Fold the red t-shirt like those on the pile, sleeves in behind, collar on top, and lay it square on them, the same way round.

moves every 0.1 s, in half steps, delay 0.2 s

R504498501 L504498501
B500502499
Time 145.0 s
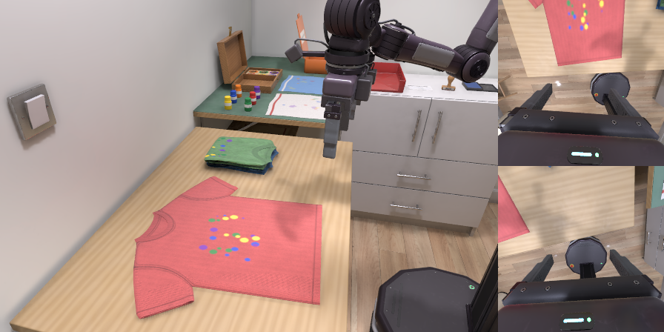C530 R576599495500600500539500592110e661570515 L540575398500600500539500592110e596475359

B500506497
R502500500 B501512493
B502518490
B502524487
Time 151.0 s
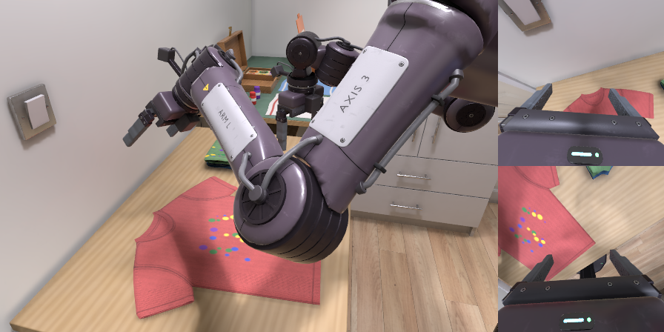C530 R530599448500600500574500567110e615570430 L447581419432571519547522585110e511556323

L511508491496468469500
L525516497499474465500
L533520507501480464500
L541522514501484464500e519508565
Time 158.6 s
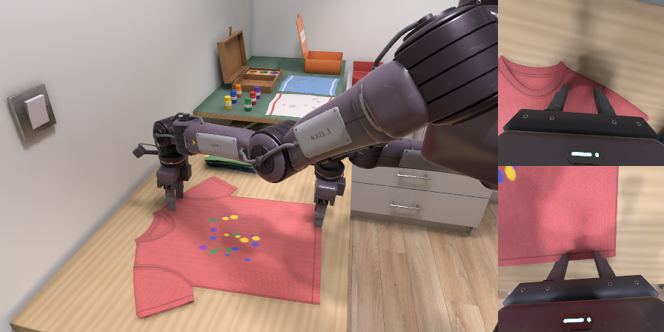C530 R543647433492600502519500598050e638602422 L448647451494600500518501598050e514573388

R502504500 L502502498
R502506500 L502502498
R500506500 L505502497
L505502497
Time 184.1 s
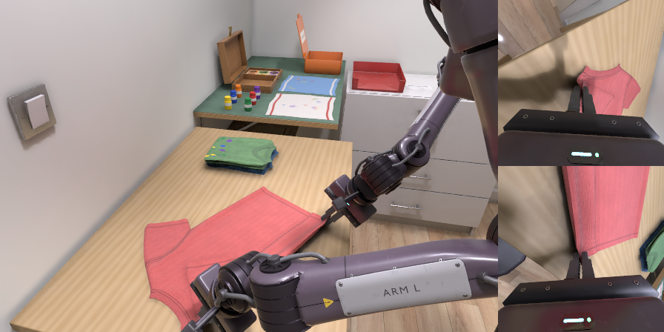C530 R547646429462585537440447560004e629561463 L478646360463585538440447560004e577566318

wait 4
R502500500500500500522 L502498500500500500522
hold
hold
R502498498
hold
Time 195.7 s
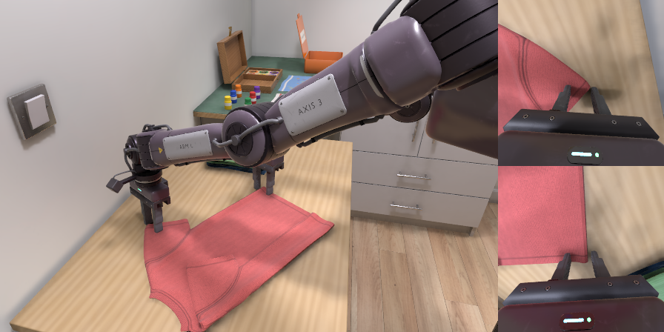C530 R509649467499600494430504571039e592571445 L437649428496600491429504570039e505561379

R502508498
L506504497
hold
hold
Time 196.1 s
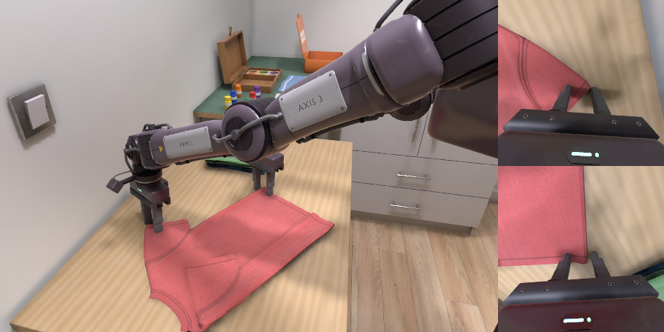C530 R509649467499600494429504571039e591570445 L437649428496600491429503571038e504559380

R504506499
R504506499500500500493 L506506497500500500493
R504504499
L507504495
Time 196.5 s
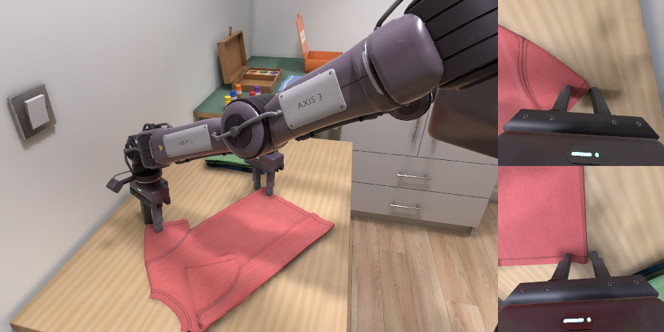C530 R509649467499600494429504571039e591569445 L437649428496600491429504571039e504558381

hold
hold
L508502497
R504506501500500502493 L506502497500500500494
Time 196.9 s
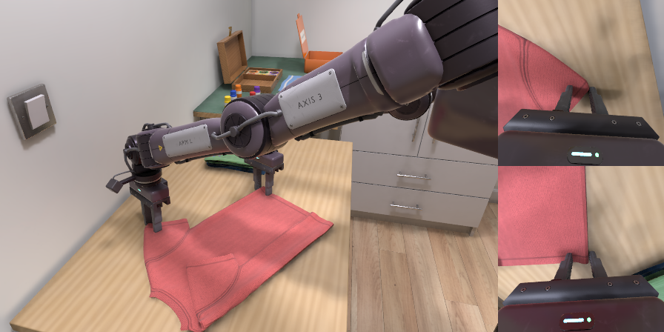C530 R509649467500600494429504571033e591569445 L437649428497600491429504570032e504558381

L506504497
hold
L506504497500500502497
hold
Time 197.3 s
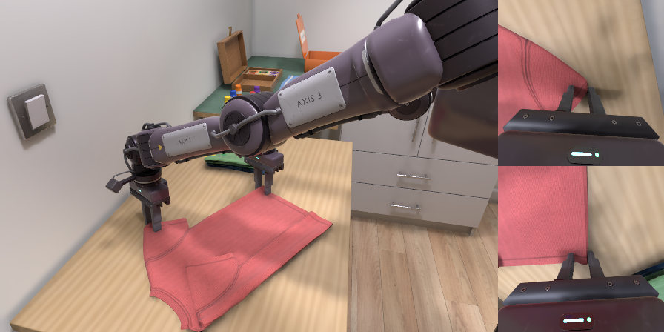C530 R509649467499600494429504571026e591569445 L437649428497600491429504570026e503557381

hold
R504506499500500500494 L506504497500500500496
hold
R504506501500500500494 L506504499502500500497
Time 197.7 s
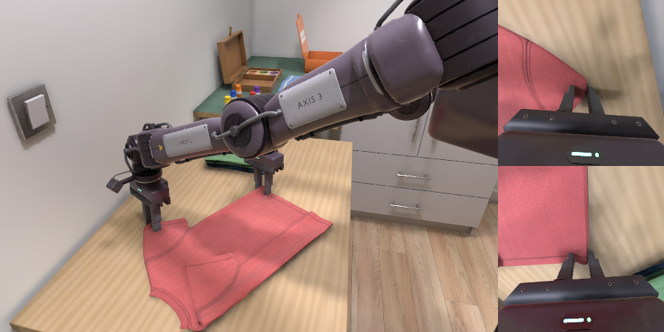C530 R509649467499600493429504571026e591569445 L437649428497600491429504570020e504558381

hold
hold
L506506497
R504504499500500502493 L506506497500500502495
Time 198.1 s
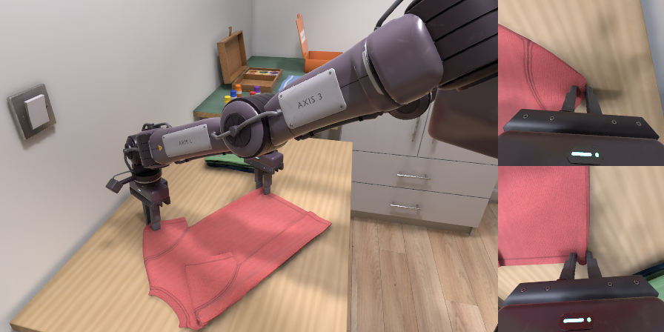C530 R509649467500600493429504571020e590569445 L437649428497600491429504571017e504558381

hold
R504506501500500500495 L506506497500500500495
hold
hold
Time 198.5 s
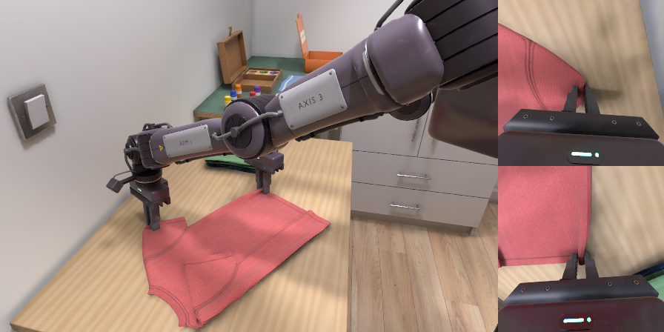C530 R509649467499600493429504571008e591569445 L437649428496600491429504571008e504558381

hold
L506506497500500500495
hold
hold
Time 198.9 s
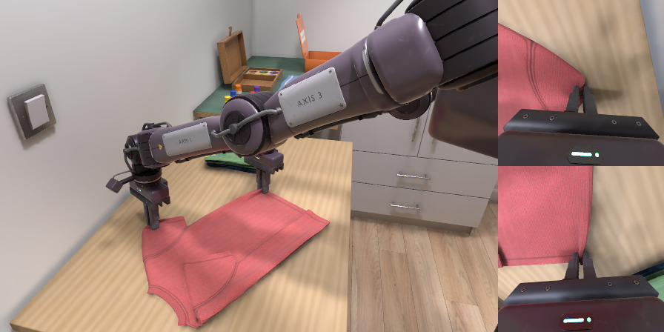C530 R509649467499600493429504570008e591569445 L437649428497600491429504571003e503557381

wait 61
R502500500
hold
R502500500500500500495
hold
R502500498500500500507 L509506495
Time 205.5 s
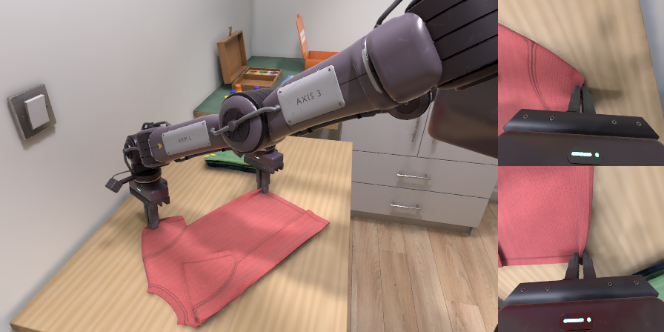C530 R509649467499600493429504571007e590569445 L437649428497600491429504571003e503556382

hold
hold
hold
hold
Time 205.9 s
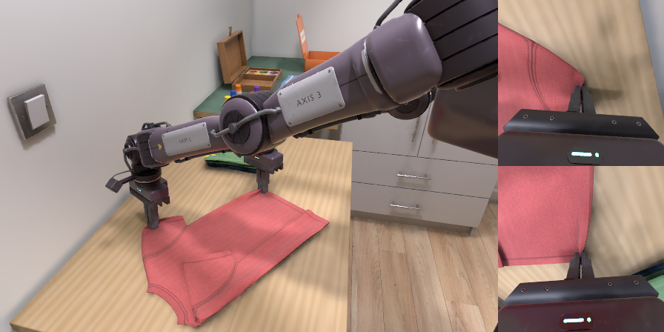C530 R509649467500600493429504571003e590569445 L437649428497600491429504571003e503557381

R504500501
R504500501500500500493
R504500501500500500493
R502500500500500500493
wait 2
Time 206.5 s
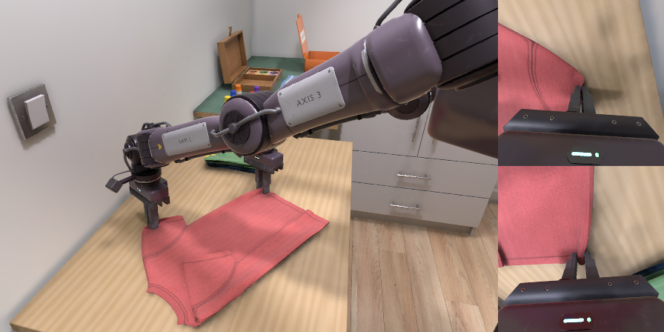C530 R509649467500600493429504570014e590569445 L437649428497600491429504571003e503557381

R502500498500500502495
hold
R504500501
hold
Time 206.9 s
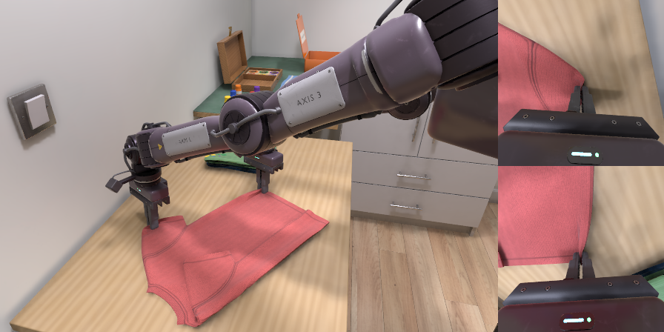C530 R509649467499600493429504571005e590569445 L437649428497600491429504571003e503557381

hold
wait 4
R504502499502500502500 L509502495502500502500
R506502499504500503500 L511496495503500505500
R506498499504500503500 L511490493503500505500
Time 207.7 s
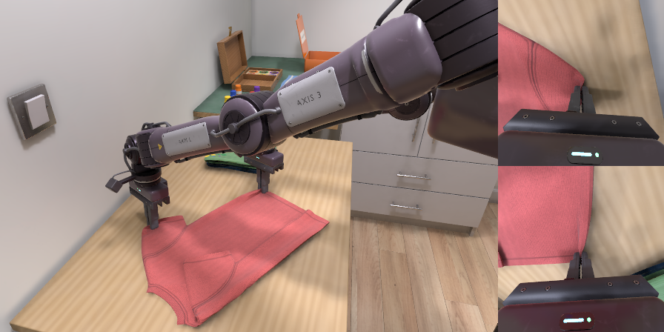C530 R509649467499600493429504570003e591569445 L437649429497600491429504571003e503557381

R506496499503500505500 L509484493503500505500
R506492497503500505500 L509480495503500505500
R506490497503500505500 L511480495503500506500
R506490499503502505500 L511480493505500507500
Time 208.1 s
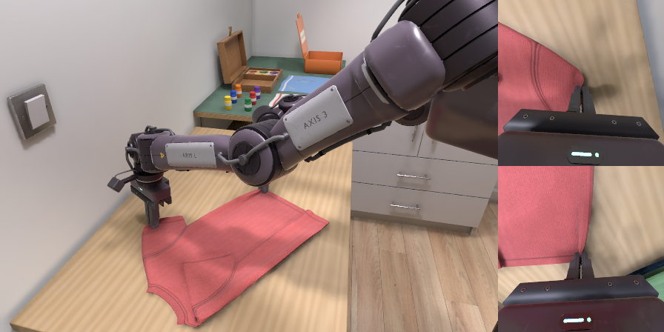C530 R509649467496600496429500571003e594572445 L438647428493600494429499571003e507567375

R504490499503502505500 L511478491505500505500
R505490497505500505500 L511478491505500505500
R505490497 L513478492505500507500
R505490497503500505500 L514476490503500506500
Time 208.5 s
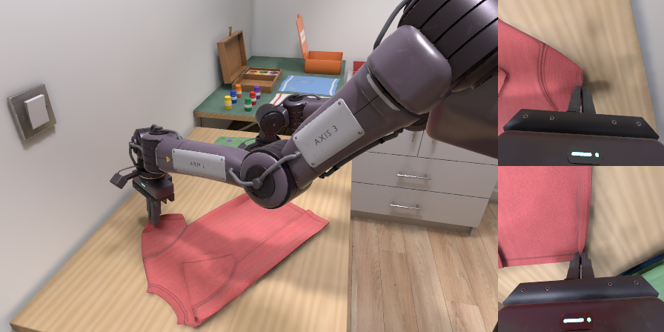C530 R510647466493600499430496571003e597575444 L440643426489599498429494571003e512573369

R506490497505500505500 L516474488503500505500
R508490497505500505500 L518472484505500505500
R507490495503500505500 L519472482505500507500
R507492493503500505500 L519472480505500507500
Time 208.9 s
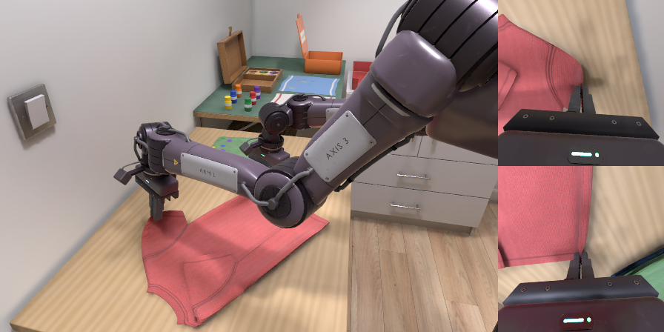C530 R510645466490599503430491571003e600578443 L442637424485599501430488570003e517579364

R509490495505500505500 L521472481505500507500
R509492495505500505500 L525470481505500507500
R509492495505500505500 L525470479505500507500
R509492493503500505500 L526470475505500507500
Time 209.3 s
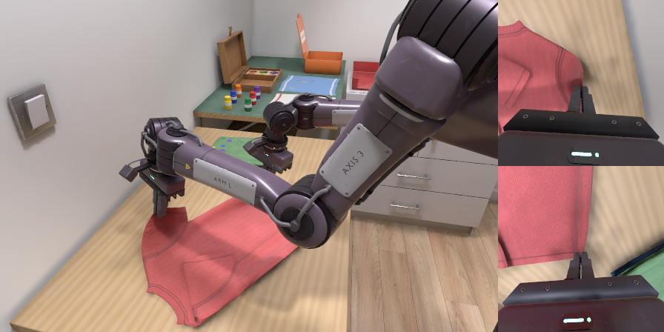C530 R512643464487599506430486570003e604580442 L446631420480598505431482570003e524584359

R509492493503500505500 L528470476505500507500
R509492493505500507500 L530470474505500507500
R511494493505500507500 L530470474505500507500
R511494493505500505500 L530468474505500507500
